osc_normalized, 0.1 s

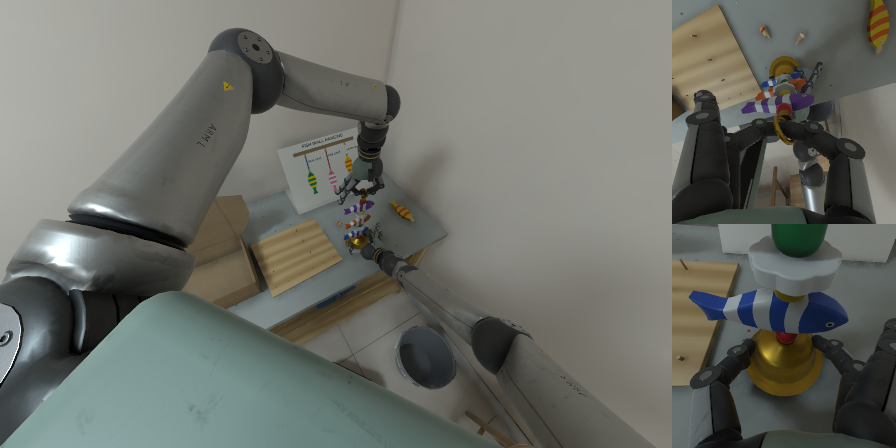R 648 149 30, 55 68 -49, 81 -57 11, 64, tips 0 -42 146, 23 103 128, 0 39 147, -23 103 128. L 652 153 288, -1 0 -100, 48 -88 -1, 0, tips 0 8 128, 23 -84 143, 0 -3 129, -23 -78 145. Base. Head 23 52. Camera 126 30 809, 57 24 -79, 39 -92 0

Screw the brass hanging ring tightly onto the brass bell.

[0.000, 0.000, 0.000, 0.000, 0.000, 0.000, 0.23, 0.000, 0.000, 0.000, 0.000, 0.000, 0.000, 0.000, 0.000, 0.000, 0.000, 0.000, 0.000, 0.001, 0.004, 0.006, -0.001, 0.001, -0.345, 1.00, 0.000, 0.000, 0.000, 0.000, 0.000, 0.000, 0.000, 0.000, 0.000, 0.000, 0.000, 0.000, 0.000, 0.000, 0.000, 0.000, 0.000]
